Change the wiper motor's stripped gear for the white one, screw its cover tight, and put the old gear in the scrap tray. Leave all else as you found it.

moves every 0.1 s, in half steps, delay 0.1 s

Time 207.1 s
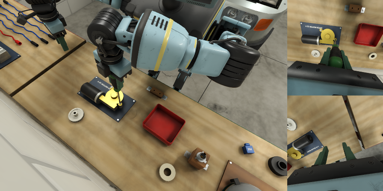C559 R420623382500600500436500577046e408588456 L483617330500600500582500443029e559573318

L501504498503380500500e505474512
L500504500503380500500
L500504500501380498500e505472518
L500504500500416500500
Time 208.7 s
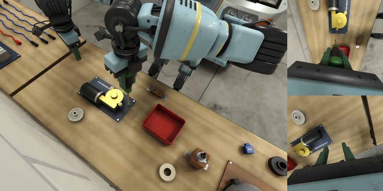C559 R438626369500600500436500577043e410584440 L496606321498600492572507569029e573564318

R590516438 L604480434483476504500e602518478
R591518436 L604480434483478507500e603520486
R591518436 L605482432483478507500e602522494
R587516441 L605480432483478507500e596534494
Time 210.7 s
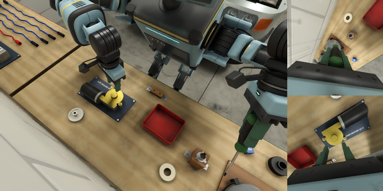C559 R478636340500600500436500577043e431582402 L565593276493588453524548584029e633586316

R497564497e493524496
R500550500e495518496
R500532500e497512497
R501514498e500506497
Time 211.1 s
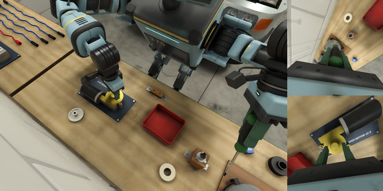C559 R476649339500600500436500577043e429587400 L565593276493588453524548584029e633586316

hold
R500500500
hold
hold
R500500500499500502460
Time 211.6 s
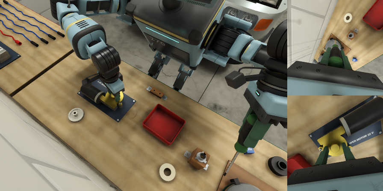C559 R476651339500600500436500577043e429588400 L565593276493588453524548584029e633586316

R500500500499500502460
R500500500500500500465
hold
hold
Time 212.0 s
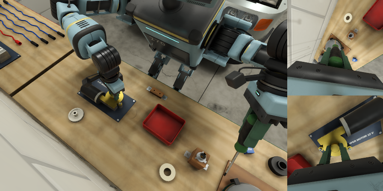C559 R476651339500600500436500577028e429588400 L565593276493588453524548585029e633586316

hold
R500498500
R500494500
R500492500
R500490500
R500492500
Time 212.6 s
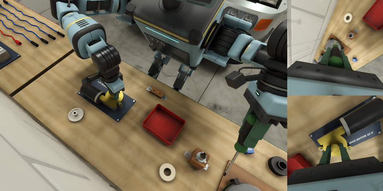C559 R476650339500600500436500577028e429588400 L565593276493588453524548585029e633586316

R500494500
hold
hold
R507470504
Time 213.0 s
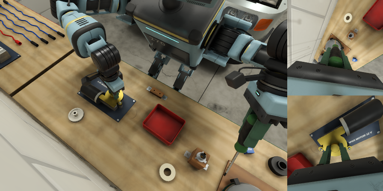C559 R476649339500600500436500577028e430587400 L565593276493588453524548584029e633586316

R517446515
R538456547
R558484580e493474523
R566498598e494474522
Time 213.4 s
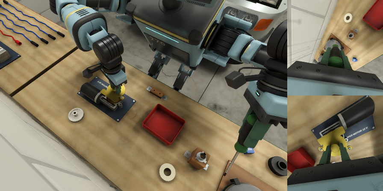C559 R481642343500600500436500577028e430583402 L565593276493588453524548585029e633586316

R564510597e498480514
R548538572e499498502
R531566543e499518489
R514576520
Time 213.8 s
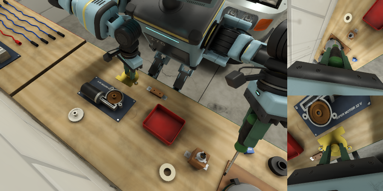C559 R493645362499600499436500577028e429579405 L565593276493588453524548584029e633586316

R503568505
R500550500
R500532500
R502516501
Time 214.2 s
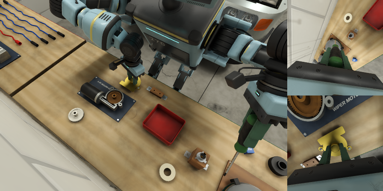C559 R495659365500600500436500577028e429586401 L565593276493588453524548585029e633586316

hold
hold
R500500500
hold
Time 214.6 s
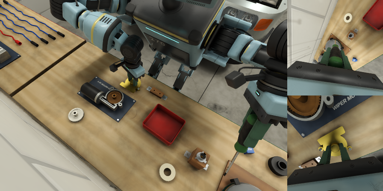C559 R495661365500600500436500577028e429587401 L565593276493588453524548584029e633586316

hold
hold
R500500500500500500516
hold
hold
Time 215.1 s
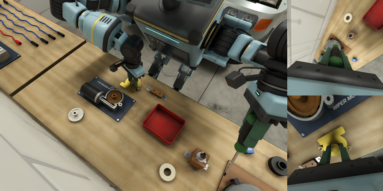C559 R495661365500600500436500577029e429587401 L565593276493588453524548584029e633586316

hold
hold
hold
R500490500
R500464500
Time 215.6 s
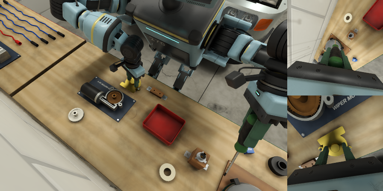C559 R495661365500600500436500577044e429587401 L565593276493588453524548584029e633586316

R497438497
R494422489
R483424474
R464442447e501480511
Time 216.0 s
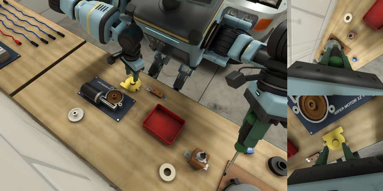C559 R494647363500600500436500577044e429582404 L565593276493588453524548584029e633586316

R450464427
R447486421
R452498428
R462502443
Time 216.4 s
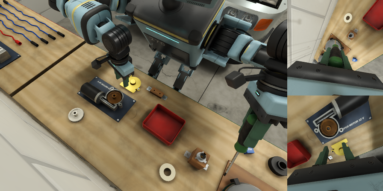C559 R484640348500600500436500577044e429581404 L565593276493588453524548584029e633586316

R475500462
hold
R497500497
hold
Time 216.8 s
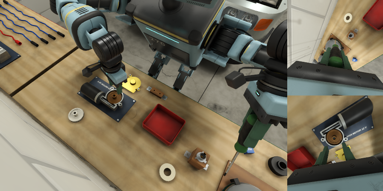C559 R479640341500600500436500577044e430583401 L565593276493588453524548584029e633586316

hold
hold
R489520491500500500490
R482538484e497516495
R485548487e495518496
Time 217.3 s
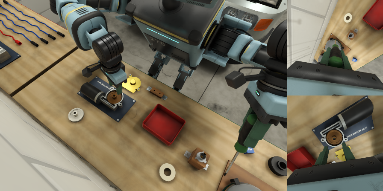C559 R478642340500600500436500577040e430584401 L565593276493588453524548584029e633586316

R495546496
R500538500
R500524500
R500514500
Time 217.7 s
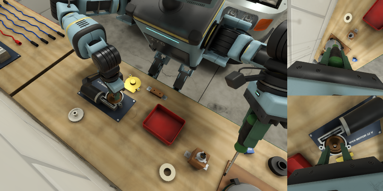C559 R477651339500600500436500577034e429588400 L565593276493588453524548585029e633586316

hold
hold
hold
R500500500500500500466
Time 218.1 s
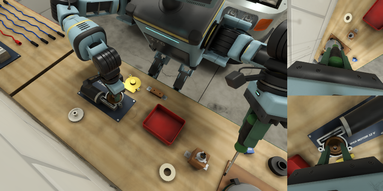C559 R477653339500600500436500577034e429589400 L565593276493588453524548584029e633586316

hold
hold
hold
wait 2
R500472500
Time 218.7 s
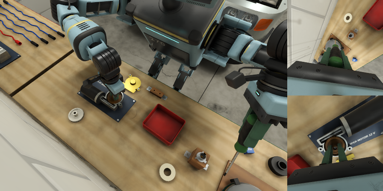C559 R477653339500600500436500577018e429589400 L565593276493588453524548584029e633586316

R500444500
R500426500
R500426500
R502436501
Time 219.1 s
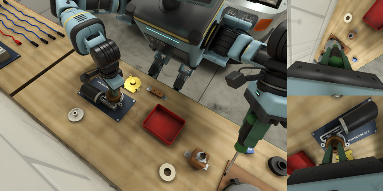C559 R477643339500600500436500577017e430585401 L565593276493588453524548584029e633586316

R502454501e508474507
R500476500e506480505
Re500496503
R500500500
